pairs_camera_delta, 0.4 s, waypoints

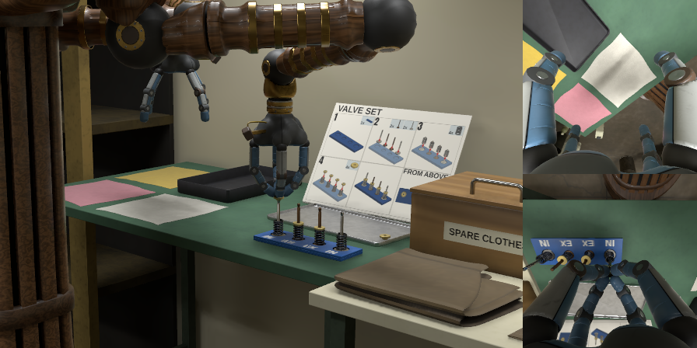R 41 37 1938, 0 98 19, -6 -19 98, 8, tips 0 -14 176, 16 -1 176, 0 13 175, -14 -1 176. L -229 -166 2248, 0 98 20, 75 13 -65, 195, tips 0 110 179, 110 0 179, 0 -110 179, -110 0 179. Base. Camera 1377, 0 -98 -20

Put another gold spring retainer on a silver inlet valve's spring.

R: position x=+0 y=+6 z=+2 grip=-2 thumb thumb_x=+0 thumb_y=+0 thumb_z=+0 index index_x=-4 index_y=+1 index_z=-2 middle middle_x=+0 middle_y=-2 middle_z=-1 ring ring_x=+3 ring_y=+1 ring_z=-2 | L: position x=+0 y=+0 z=+0 | base forward=+0 left=+0 turn_left=+0.0
